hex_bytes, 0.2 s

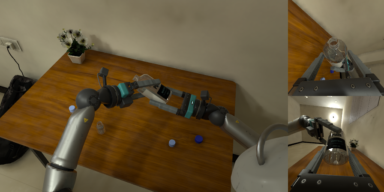R 51 541 499, -94 -11 32, 32 0 95, 67. L 28 515 504, 77 33 54, 48 -86 -16, 80. Camera 1458, 1 74 67, 100 -1 0

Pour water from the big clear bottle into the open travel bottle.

80080080080080080043B8027FD8B280080080000E
